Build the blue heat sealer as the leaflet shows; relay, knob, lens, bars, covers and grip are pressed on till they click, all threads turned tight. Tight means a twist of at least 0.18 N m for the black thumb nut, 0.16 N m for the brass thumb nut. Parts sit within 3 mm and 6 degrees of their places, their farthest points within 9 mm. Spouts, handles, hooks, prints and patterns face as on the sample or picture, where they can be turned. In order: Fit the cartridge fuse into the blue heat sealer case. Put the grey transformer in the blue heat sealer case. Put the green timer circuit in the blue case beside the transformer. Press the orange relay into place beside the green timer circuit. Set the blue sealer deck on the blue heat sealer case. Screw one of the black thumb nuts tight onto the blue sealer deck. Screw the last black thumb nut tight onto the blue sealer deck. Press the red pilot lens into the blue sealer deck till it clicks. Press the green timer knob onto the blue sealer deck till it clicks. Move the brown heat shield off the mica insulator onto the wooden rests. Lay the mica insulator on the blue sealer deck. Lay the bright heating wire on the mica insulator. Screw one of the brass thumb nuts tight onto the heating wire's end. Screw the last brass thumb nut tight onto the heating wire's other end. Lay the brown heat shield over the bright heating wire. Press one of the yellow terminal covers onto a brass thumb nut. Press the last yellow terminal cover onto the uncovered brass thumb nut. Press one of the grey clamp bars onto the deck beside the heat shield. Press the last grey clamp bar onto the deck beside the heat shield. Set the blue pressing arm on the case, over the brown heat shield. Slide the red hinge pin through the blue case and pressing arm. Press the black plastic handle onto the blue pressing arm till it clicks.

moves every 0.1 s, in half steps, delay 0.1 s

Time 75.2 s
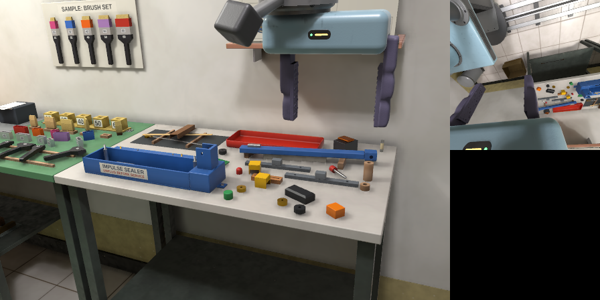C521 R516527344500600500409500542072e585454306

hold
B500502500
B500508500
B500517500
B500527500
B500534500
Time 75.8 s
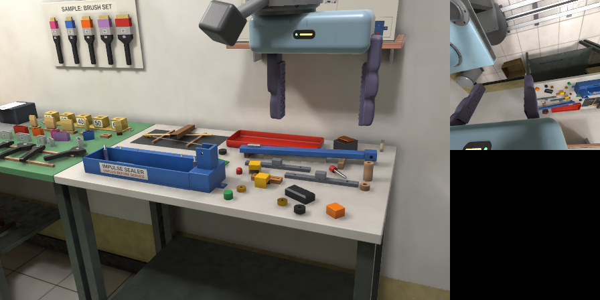C521 R510527347500600501409499542072e579454309

B500541500
B500548500
B500554500
B500558500
B500562500
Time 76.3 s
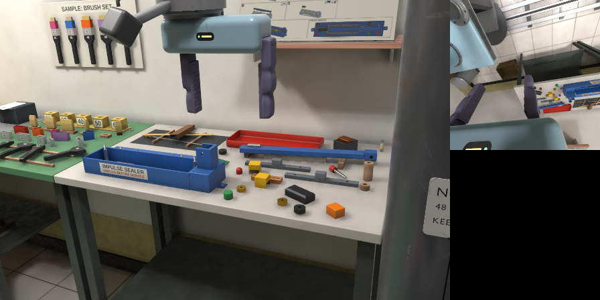C521 R483527359500600501409499542072e554454320

B500565500
B500567500
B500567500
B500566500
B500565500
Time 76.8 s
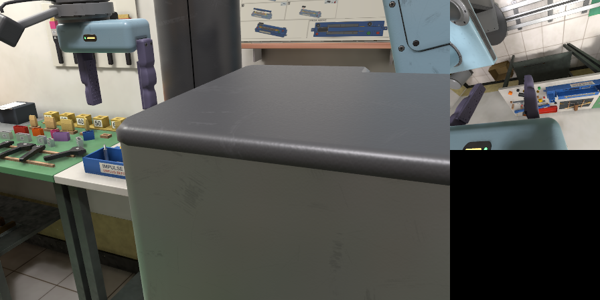C521 R452527373500600501409499542072e521454336

B500562500
B500559500
B500554500
B500548500
B500541500
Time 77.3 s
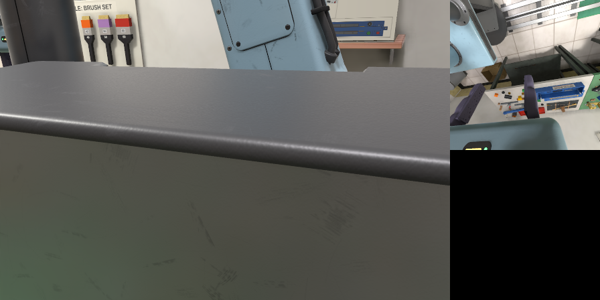C521 R422527388500600500409500542072e492454349

B500534500
B500527500
B500518500
B500510500
hold
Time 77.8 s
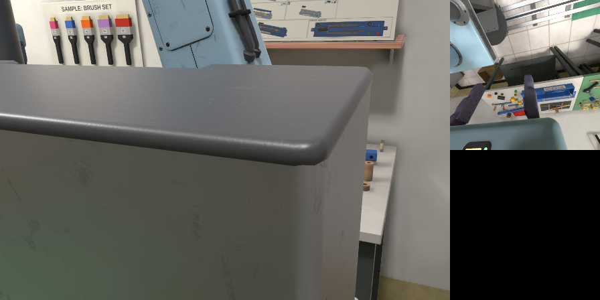C521 R412527392500600500409500542072e480454355

hold
hold
hold
hold
hold
R514506512502508502460
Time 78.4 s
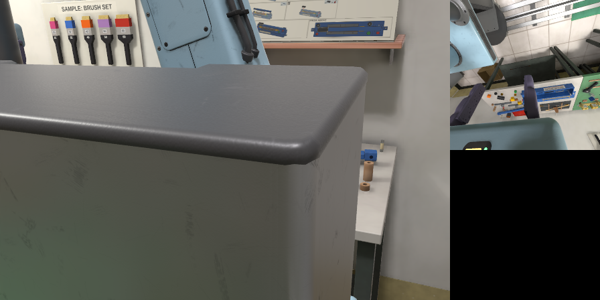C521 R412527392500600501409499542072e481454354

R534512524506516504460
R560520544512528508460
R580528559516540510462
R592534567516544514500
R596534569516546516500
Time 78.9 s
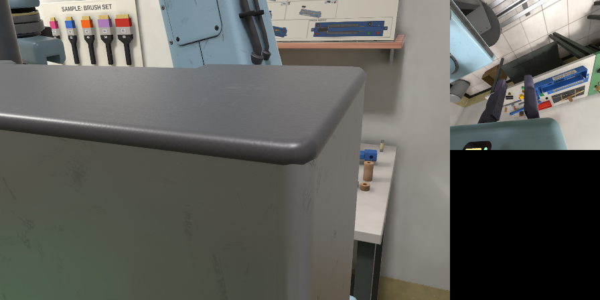C521 R429534405493599513426486566020e491452352

R596532569514546516500
R596534569514546518500
R596534571514546520500
R596532569514544522500
R592532565512542520500
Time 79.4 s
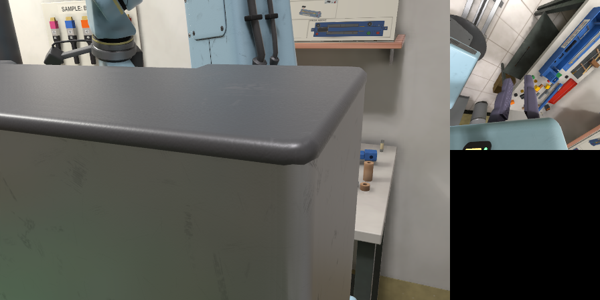C521 R459544425484593532468464588021e500451350

R588532563508540518500
R582530559506538516500
R578526555506536514500
R572524550506532514500
R564522548506530514500
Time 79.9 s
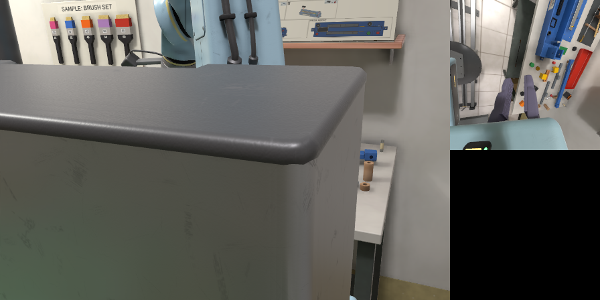C521 R480551440483589543505457590021e498452357

R560522546504528512500
R558520542504526512500
R560520542504526514500e502510544
R558520542504526516500
R556520544506526516500
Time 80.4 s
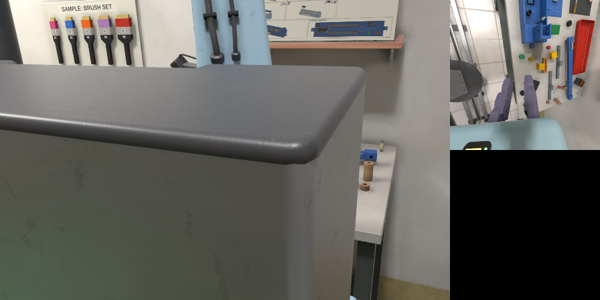C521 R495557450484585550530456585021e498454369

R572524552506532518500
R586528559506536520500
R594532565506540520500
R600534567506540518500
R600534567506540516500
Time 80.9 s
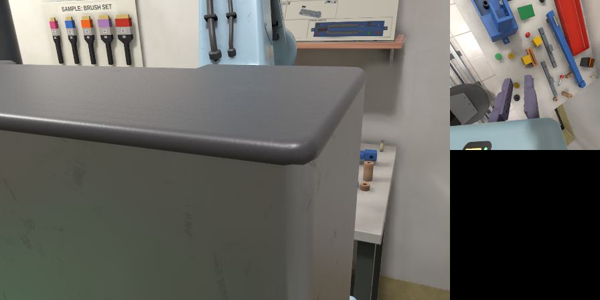C521 R519565466488580559564461566021e505461388

R600534567506540516500
R598532567506540516500
R600532569506540516500
R598532567506538516500
R596534567508538518500
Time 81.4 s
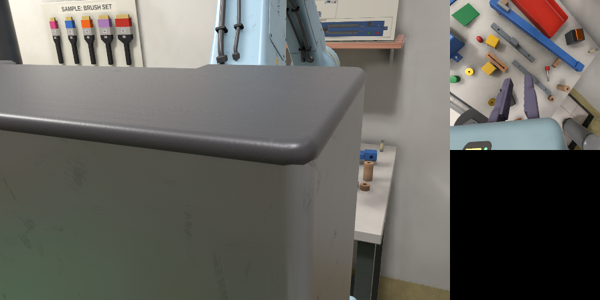C521 R547574484500576565589470535021e515475408

R594532565510538518500
R590530563510534514500
R592530563510532512500
R596532565510534512500
R598534567512534512500
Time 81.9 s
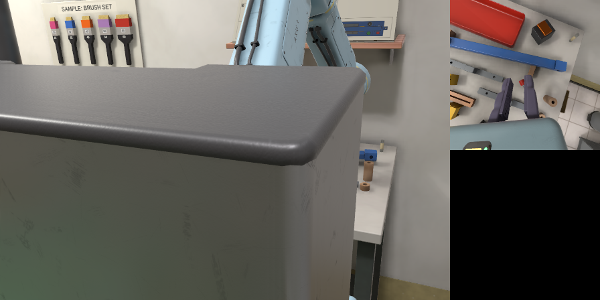C521 R574583501513570570598481501021e527492422

R596532569514532510500
R598532569514532510500
R596532567514530510500
R588530561514528510500
R574524554514524508500
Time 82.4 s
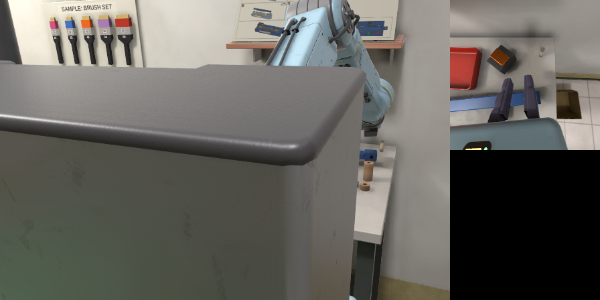C521 R603593520529563572595493468021e542516430

R566518550512522508500e526590520
R552516542510516506500
R534512532508512504500
R518504518
hold
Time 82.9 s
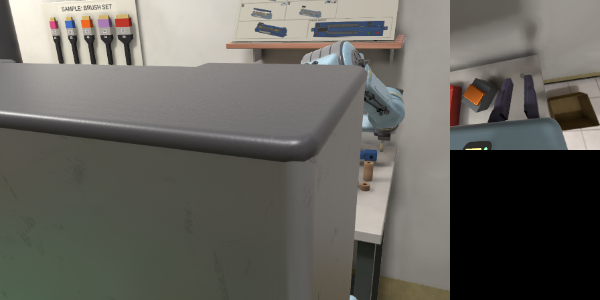C521 R614597527535559573590500457021e547535433

hold
hold
hold
hold
R500514506
R504528510
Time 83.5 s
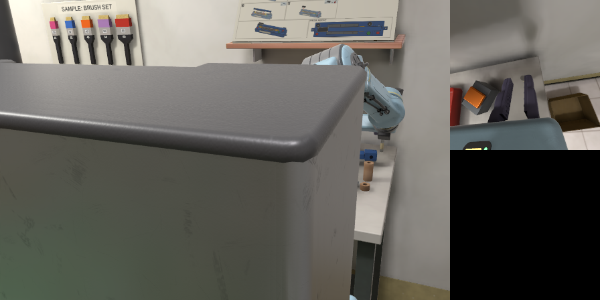C521 R614597528535559573590500457021e547536434

R506540516
R508540518
R502534516
R498518510
R498506504
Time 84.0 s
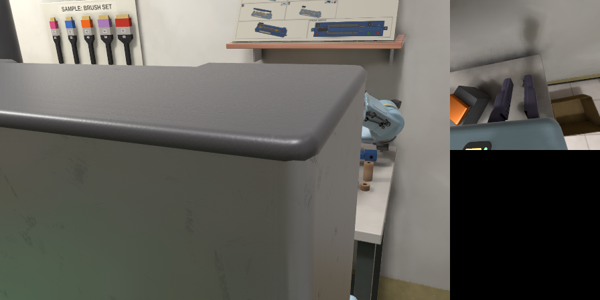C521 R615606532535559573590500457021e549551434

hold
hold
hold
R500498500500500500479
hold
R500500500
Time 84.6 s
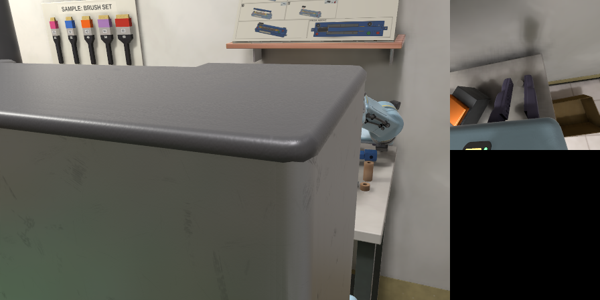C521 R615606532535559573590500457018e549551434

hold
hold
hold
hold
hold
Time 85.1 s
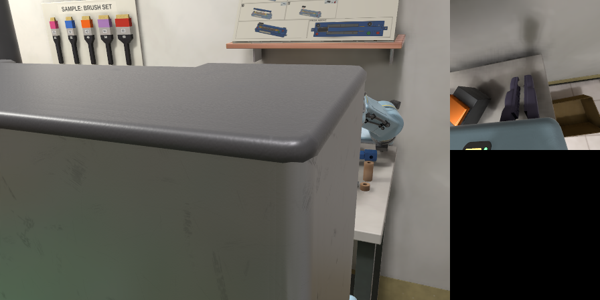C521 R615606532535559573590500457008e549551434

R500492500
R500480498
R494460494
R488446486
R480438472
R470440460e486380480
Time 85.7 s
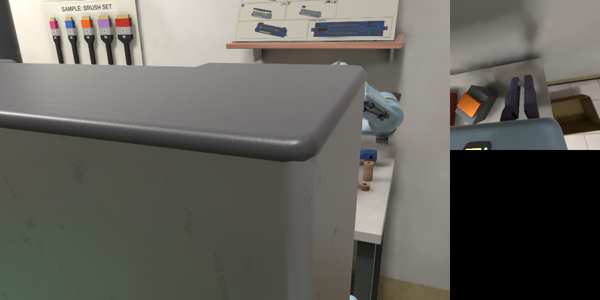C521 R612595529535559573590500457008e546534434

R460438454e482380474
R456438450500500500500e454394480
R452434444e432400484
R444438436e422406483
R438448426e418412479
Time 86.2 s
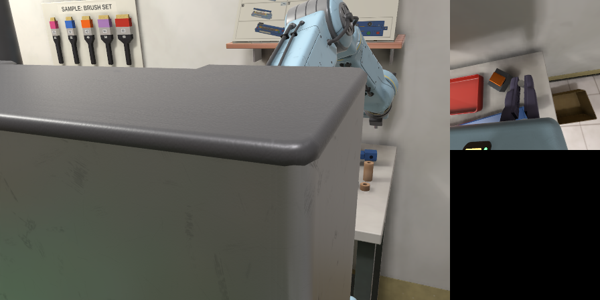C521 R599578514534559573591500458008e533505428

R427466420
R419484417
R417496415
R415500415
R411498419
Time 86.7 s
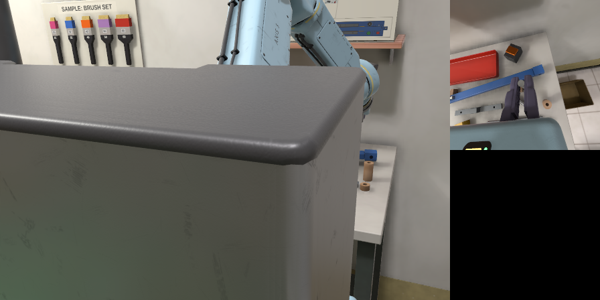C521 R576574491534559573591500458008e509488422

R410500427
R406500431
R402500433
R406498433502500498500
R410500431
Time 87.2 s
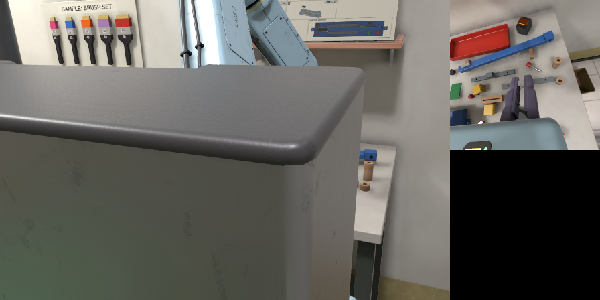C521 R553574474534559573591500458008e486481413

R430500442
R456500460e452496478
R478500480e468502490
Re486502498
R500500500
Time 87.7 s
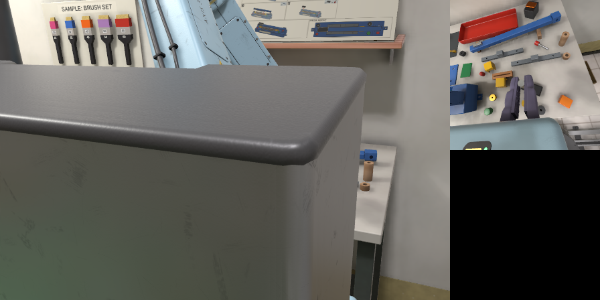C521 R539574462534558574591500458008e475479408

hold
hold
B500504500
B500513500
R498500502 B500524500
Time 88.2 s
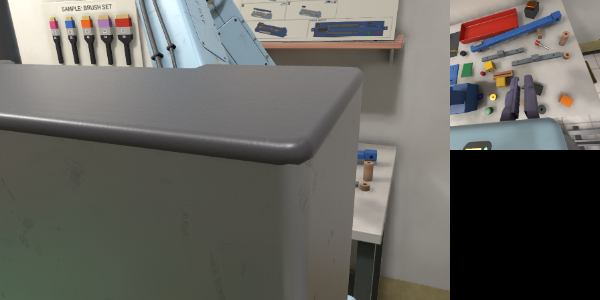C521 R536574463534558574591500458008e473479409

B500535500
B500543500
B500551499
B500558499
B500561500
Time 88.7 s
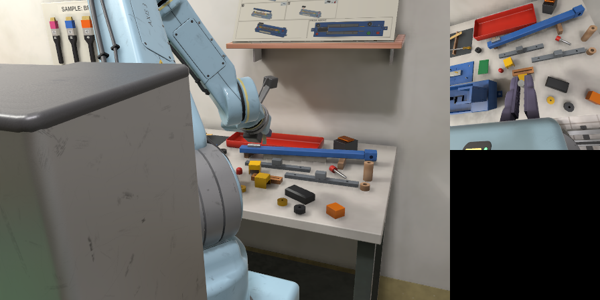C521 R514574473534558574591500458008e451479419

B500564500
B500563500
B500561500
B499557499
B499552499
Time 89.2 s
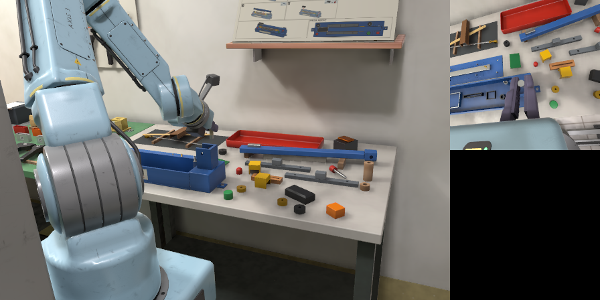C521 R483574488534558573591500458008e420479434

B500546500
B500538500
B500528500
B500518500
hold
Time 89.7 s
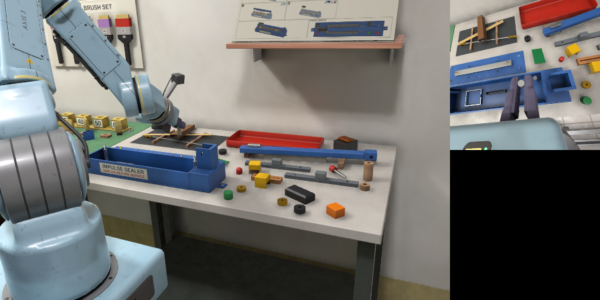C521 R466574496535558573591500458008e403479442

hold
hold
hold
hold
hold
R500524500
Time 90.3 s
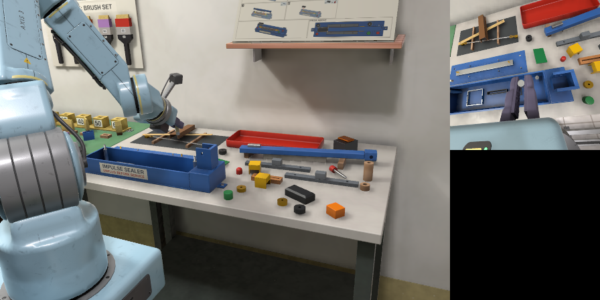C521 R466574496534558573591500458008e403479442

R498552500
R498584502
R498602500
R500592500
R498566500
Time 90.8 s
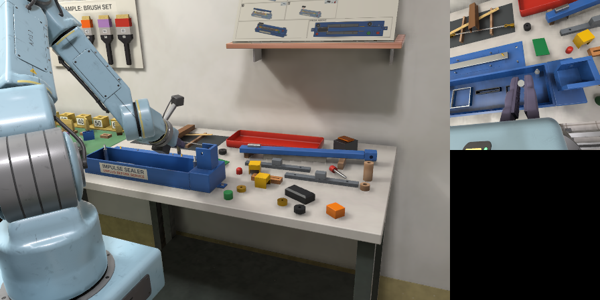C521 R466595496535558573591500458008e399500459

R500532498500500502500
hold
R500500500
hold
hold
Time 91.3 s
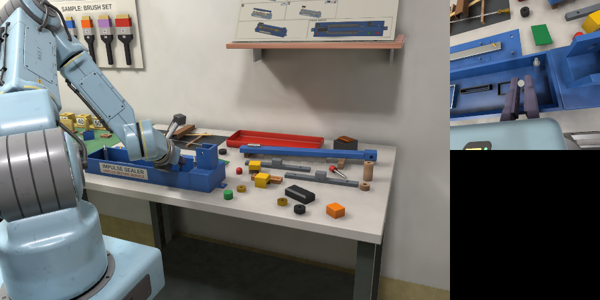C521 R466599496534559573591500458008e399504461

R498502498
R496506494
R496508494
R496508494
R498510496
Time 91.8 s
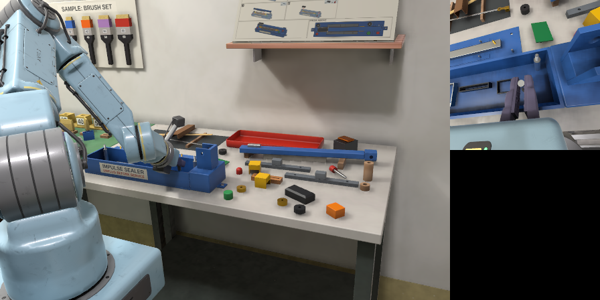C521 R465601495534559573591500458008e398506462

R498512498
R500512500
R500512500
R500510498
R500508500
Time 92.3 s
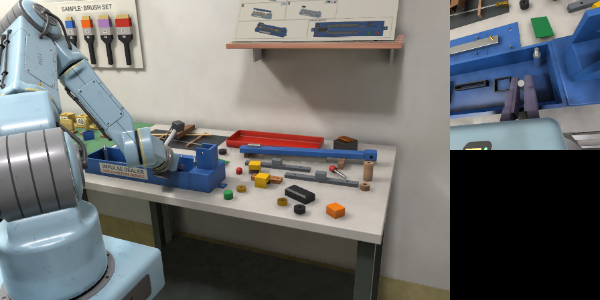C521 R465603494534558574591501458008e398509463

hold
hold
R500500500
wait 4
R500500500500500500510
R500500500500500500506
hold
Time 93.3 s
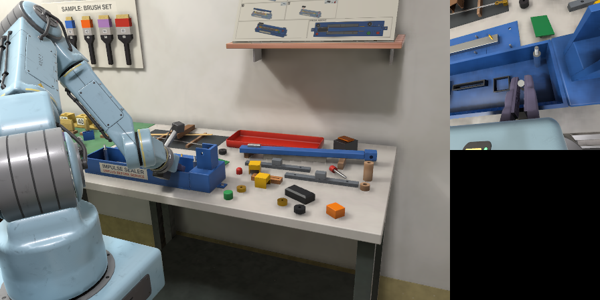C521 R465604494534559573591500457014e398510463

hold
hold
hold
R500496498500500500506
R500490494
R498476486
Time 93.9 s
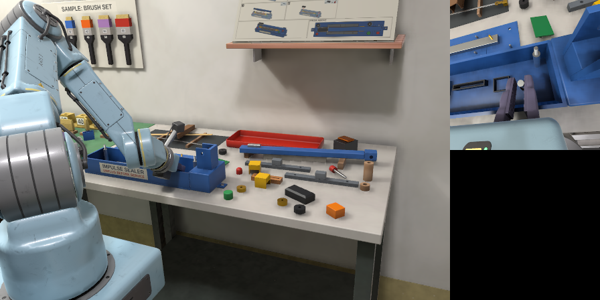C521 R465603494534559573591500457020e398508463

R496464482498500502500
R492458482496496502500
R492458484494490504500
R492468494488480506500
R496482504480468506500
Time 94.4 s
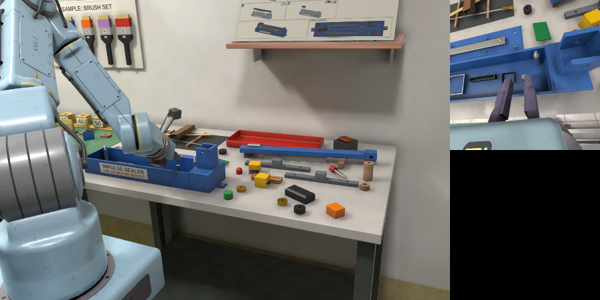C521 R463592490524565572595501468020e403493455

R498494510474454504500
R496500512472444502500
R496502510474440500500
R498502508476442496500
R500502506474442488500
